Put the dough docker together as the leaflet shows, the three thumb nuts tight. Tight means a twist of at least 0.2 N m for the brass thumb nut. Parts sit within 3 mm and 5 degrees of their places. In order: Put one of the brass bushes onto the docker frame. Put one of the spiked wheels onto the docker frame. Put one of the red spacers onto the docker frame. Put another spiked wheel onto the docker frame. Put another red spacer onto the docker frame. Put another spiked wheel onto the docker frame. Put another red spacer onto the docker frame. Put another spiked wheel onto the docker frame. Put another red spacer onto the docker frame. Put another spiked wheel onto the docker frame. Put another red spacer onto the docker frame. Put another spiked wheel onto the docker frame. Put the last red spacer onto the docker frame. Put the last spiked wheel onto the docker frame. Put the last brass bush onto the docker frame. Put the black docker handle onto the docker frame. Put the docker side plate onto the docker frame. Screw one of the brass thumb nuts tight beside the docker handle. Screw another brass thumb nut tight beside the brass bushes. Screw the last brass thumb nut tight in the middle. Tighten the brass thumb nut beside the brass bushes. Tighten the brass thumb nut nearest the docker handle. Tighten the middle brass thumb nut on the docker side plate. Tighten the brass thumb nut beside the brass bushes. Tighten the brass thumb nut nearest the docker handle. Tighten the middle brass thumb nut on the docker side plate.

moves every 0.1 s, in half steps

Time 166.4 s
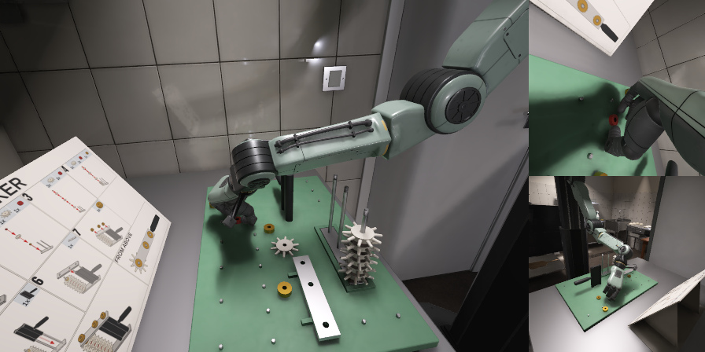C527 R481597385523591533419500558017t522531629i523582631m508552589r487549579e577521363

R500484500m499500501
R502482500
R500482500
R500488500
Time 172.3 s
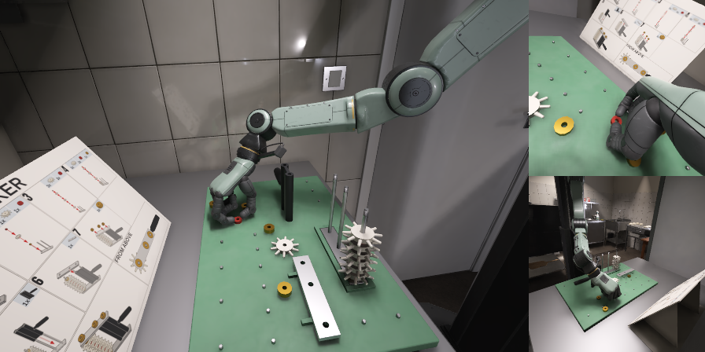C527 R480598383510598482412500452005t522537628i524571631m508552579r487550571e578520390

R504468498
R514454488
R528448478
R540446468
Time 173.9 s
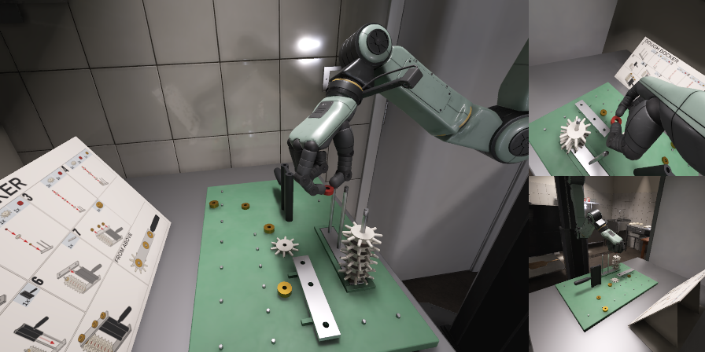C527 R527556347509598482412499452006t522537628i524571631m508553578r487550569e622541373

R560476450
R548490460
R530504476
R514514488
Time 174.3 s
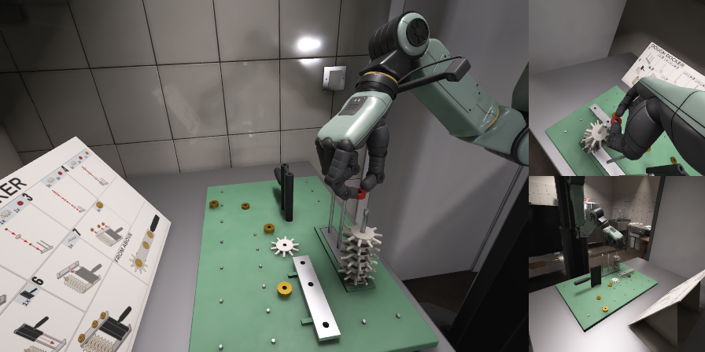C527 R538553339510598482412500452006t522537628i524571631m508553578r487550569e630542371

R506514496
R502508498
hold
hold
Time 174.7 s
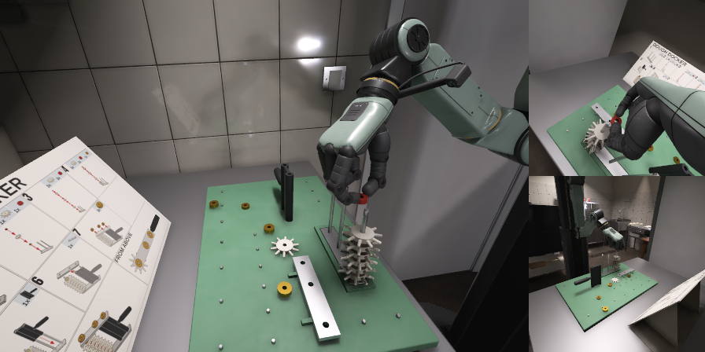C527 R538555338510598482413500452006t522537628i524571631m508553578r487550569e631542371

R504502496
R506504494
R508504492
R510504492
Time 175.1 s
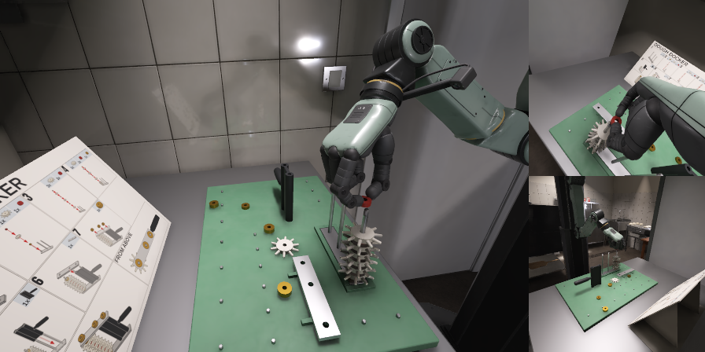C527 R540555337510598482413500451006t522537628i524571631m508553578r487550569e633542371

R508504492
R506504494
R502504498
R500508500
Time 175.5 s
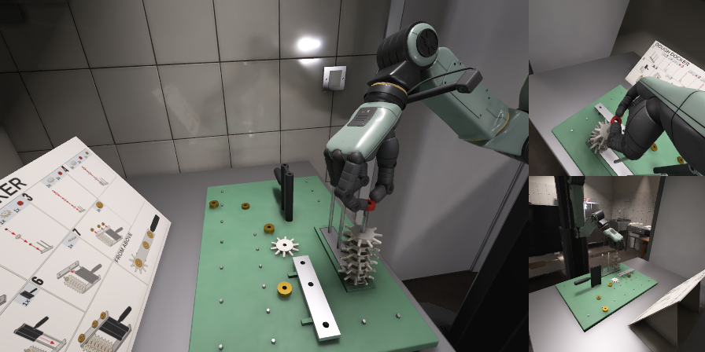C527 R541556336510598482413500452006t522537628i524571631m508553578r487550569e634542371

R500510500
R500510500
R500508500
hold
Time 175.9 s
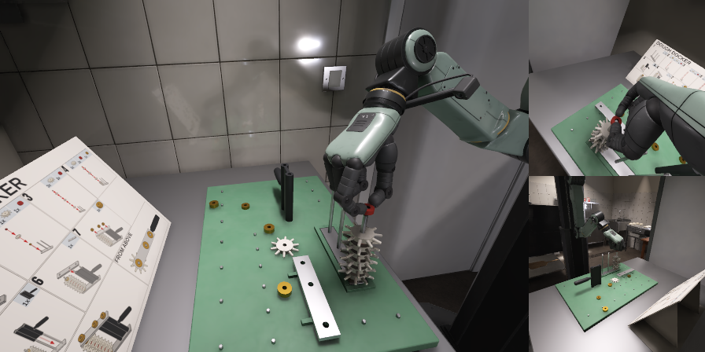C527 R541559336510598482413500451006t522537628i524571631m508553578r487550569e635542372

hold
hold
R500516500
R500530498
R500524498
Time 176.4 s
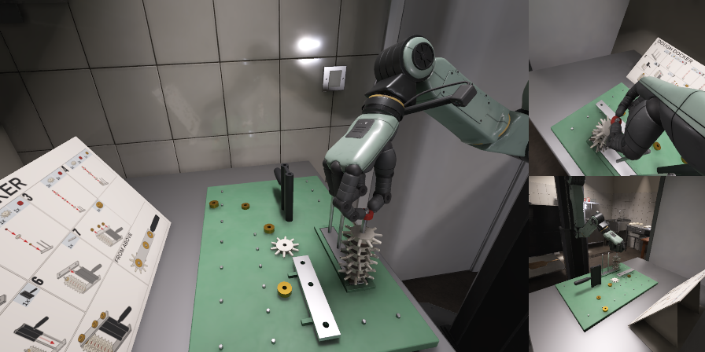C527 R540561336510598482413500451006t522537628i524571631m508553578r487550569e637542372

R500508500
hold
hold
R500516500
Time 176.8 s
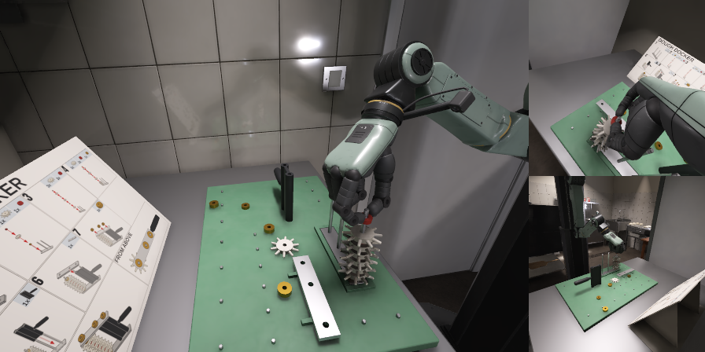C527 R540563336510598482413500451006t522537628i524571631m508553578r487550569e637542372

R500532500
R500532500
R500522500
R502512500
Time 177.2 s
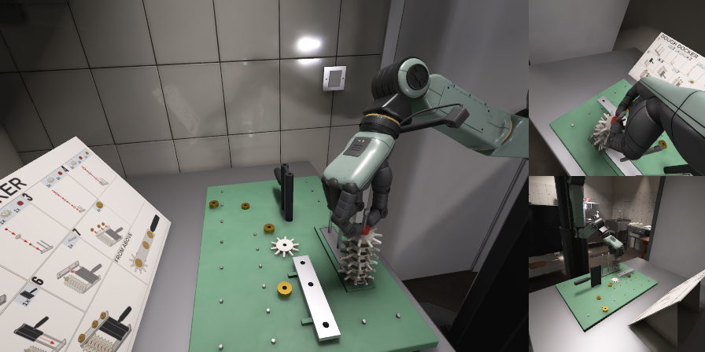C527 R540569336510598482413500451006t522537628i524571631m508553578r487550569e639542372

hold
hold
hold
R500500500t500502500i500498499
R500498500t500500501i500499500
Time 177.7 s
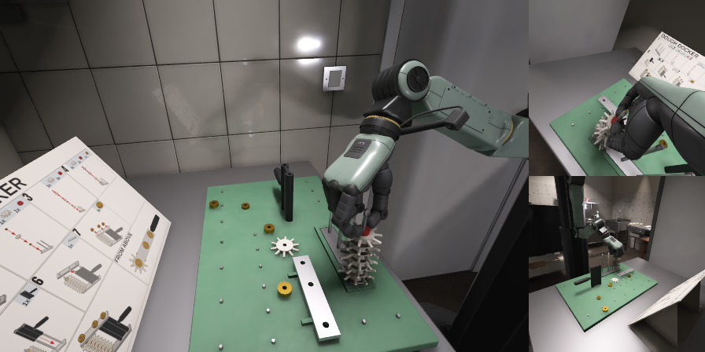C527 R541569336510598482413500451006t522537628i524571631m508553578r487550569e640542372

Rt500499500i500501500
R498494500
R500474500t500498500i500502500
R500454500t500496500i499506500m500499505r500499505
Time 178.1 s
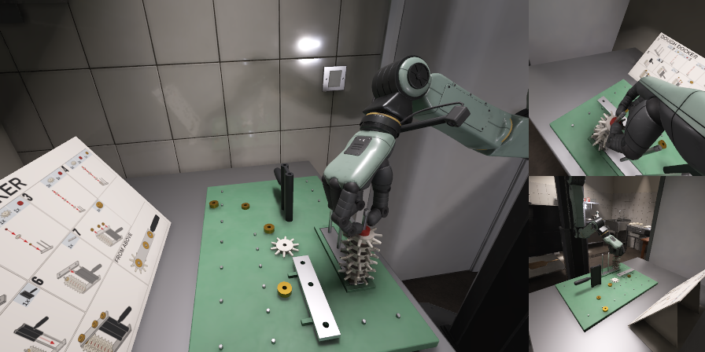C527 R540568336510598482413500451007t522537628i524572631m508553578r487550569e639542372

R500440500t500492501i499509500m500500507r500499507
R494436504500498500500t500490501i499511500m500500507r500499507
R476450516498490496500t500490500i499510500m500500506r500499505
R458472528496482494500t500495499m500499504r500499504
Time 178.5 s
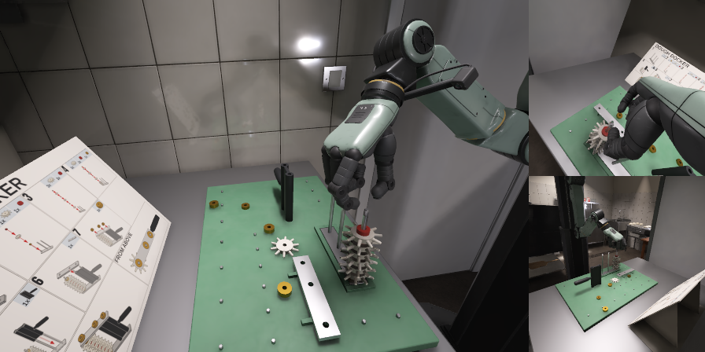C527 R539554337511598482414500449024t522526629i523585631m508553586r487549577e630542371

R444494538494476492500t500499499m500500503
R440508542492470490500
R444522538490468490500
R452534532490468492500
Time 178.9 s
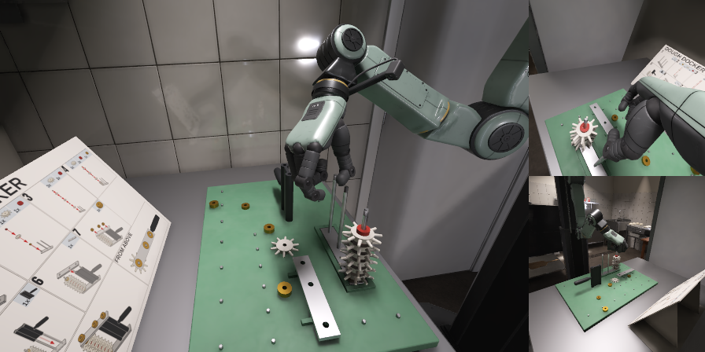C527 R528555344520596480425502434026t522525628i522588631m508553589r487548579e611538374

R458544528492468492500
R462548524494470492500
R466552522494472494500
R470554520494474494500
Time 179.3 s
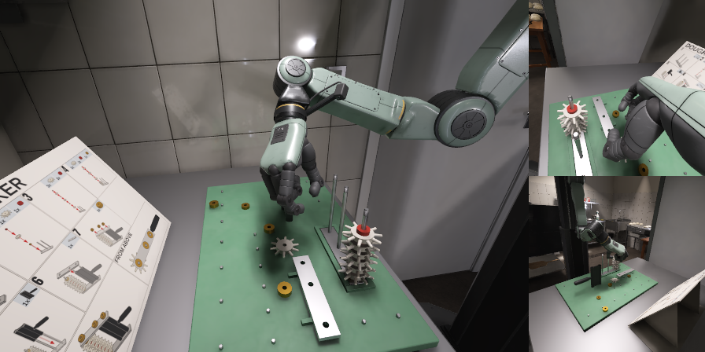C527 R519566351533592480446501416026t522525628i522588631m508553589r487548579e596532378

R472556518494478494500
R472562520496486496500
R472570520500492500500
R476572518
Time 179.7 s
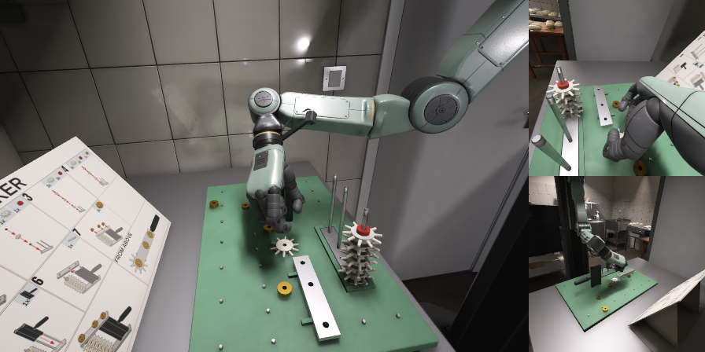C527 R513578354539590481456500410026t522525628i522588631m508553589r487548579e584526381

R482568514
R490556508
R496540502
R500522500
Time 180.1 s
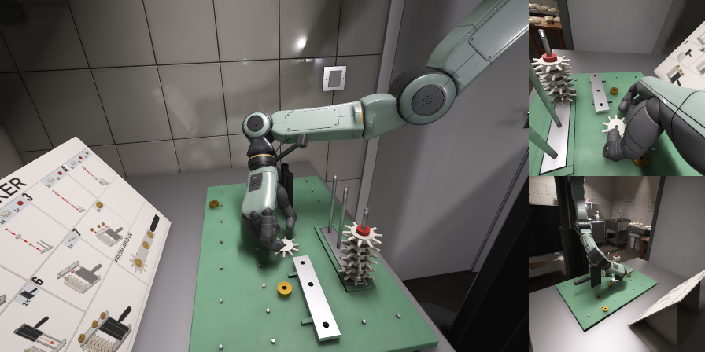C527 R510592357538590482457500410026t522525628i522588631m508553589r487548579e579522382

R500508500
hold
R500500500500500500500
hold
hold
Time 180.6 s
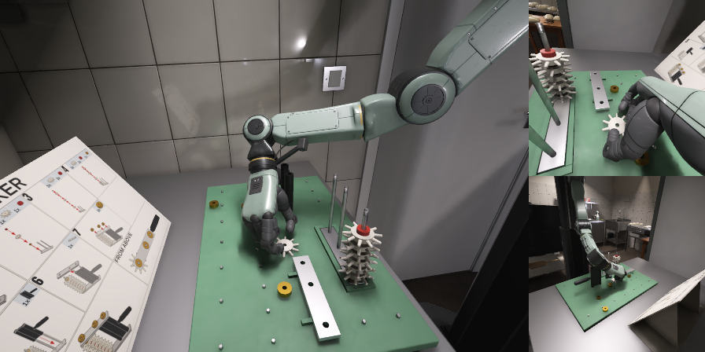C527 R510593357538591482457500410026t522525628i522588631m508553589r487548579e579522383

R500506500500502500500t500501501i500498500
R500516500500504500500t500501500i500498499
R500518500500504500500t500504500i500496499m500500497r500501497
R500514500t500501500i500499500m500500501r500501500
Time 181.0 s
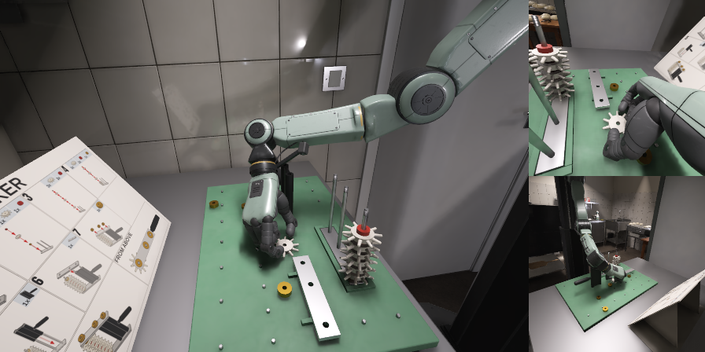C527 R510596357538591481455500411024t522526629i522585630m508553589r487548579e579522383

R500510500i500501500m500500501r500500501
R500506500
Ri500501500
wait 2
Rt500504500i500497500
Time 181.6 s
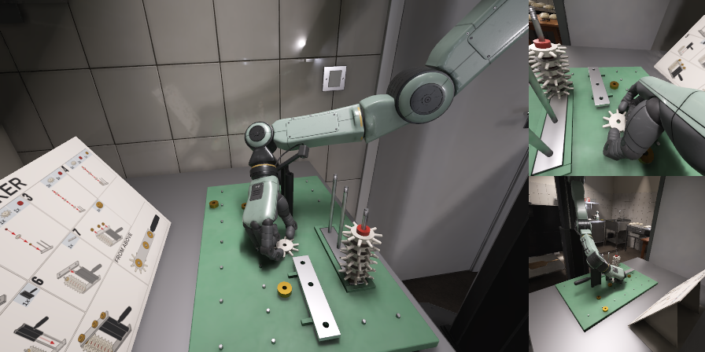C527 R510597357538591481455500411024t522526629i522586630m508553589r487548580e579522383

Rt500505500i500495500
hold
Rt500503500i500495500
Ri500495500
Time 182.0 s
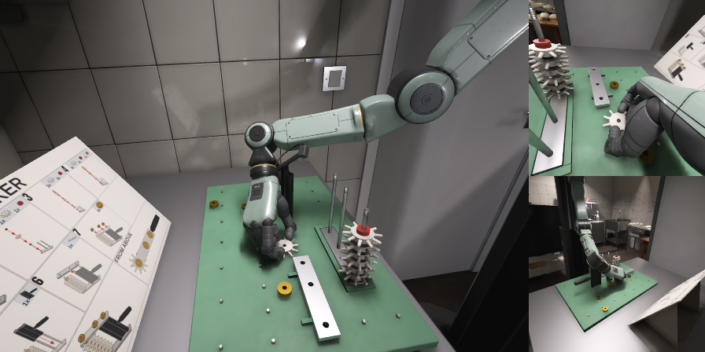C527 R510597357538591481455500411017t522531629i523581630m508553589r487548580e579522383

Rt500498500i500499500
Rt500501499i500498499m500500498r500500498
Rt501504498i501496498m500499496r500500496
Rt501506498i501493498
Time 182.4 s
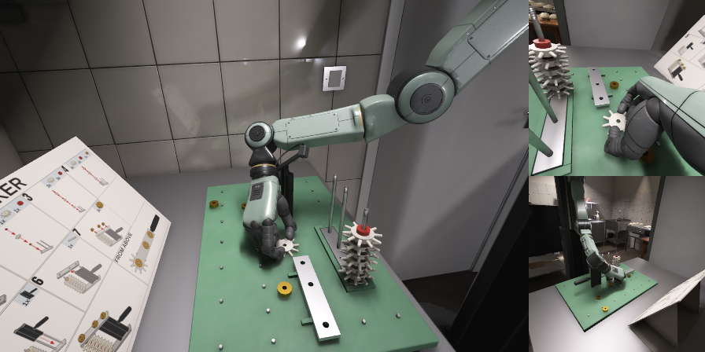C527 R510597357538591481455500411017t522530629i523580630m508553587r487549578e579522383

Rm500500496r500500496
Rt500506498m500500496r500500497
Rm500500496r500500497
Rm500500496r500501497
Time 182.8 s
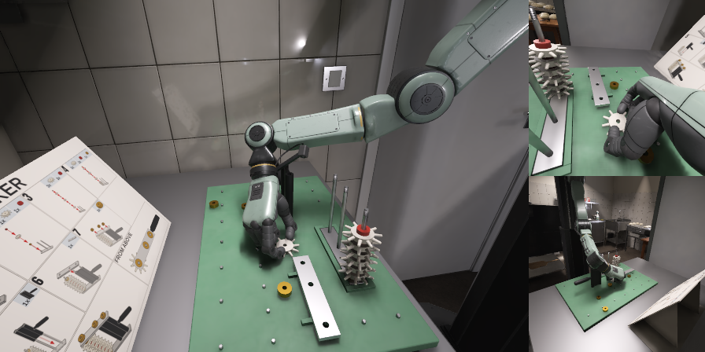C527 R510597357538591481455500411016t523530629i523580631m508552582r487549573e579522383

R500492500
R500476500m500500496r500501497
R502456500500502500500
R504438498500508500500m500501497r500501497
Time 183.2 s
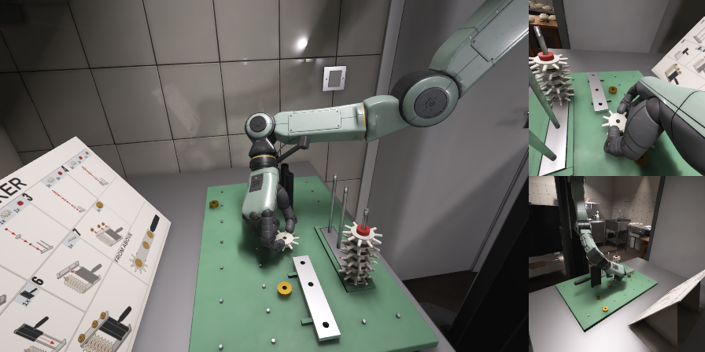C527 R510592357537591481454500411016t523530629i523580631m508552578r487550570e581523382

R508428496498512500500
R514424490498514498500
R520424486500516498500t499506497m500501499r499501499
R526426482500518498500
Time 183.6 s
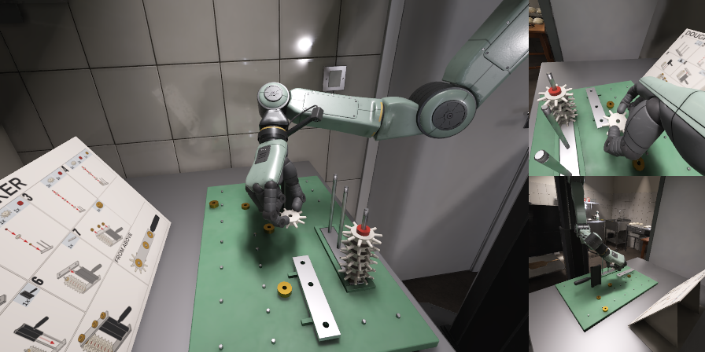C527 R513574354534591477443500418017t523531629i523580631m508554576r486551567e590529381

R534428476498520498500
R542432470498520498500
R552436462498520498500
R558442456498520498500
